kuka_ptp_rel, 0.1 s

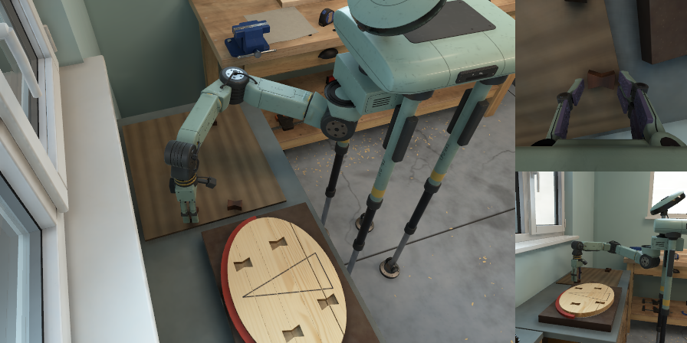R joints 37 99 -84 95 -81 95 -106, 746 100 48, 0 0 -100, 26 97 0, 57. Torso joints 563. Base. Camera 777 874 1097, -20 -62 -76, -96 29 1

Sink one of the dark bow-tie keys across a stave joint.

PTP_REL {A1 -0.04, A2 -0.03, A3 -0.12, A4 0.07, A5 -0.07, A6 -0.02, A7 -0.03}
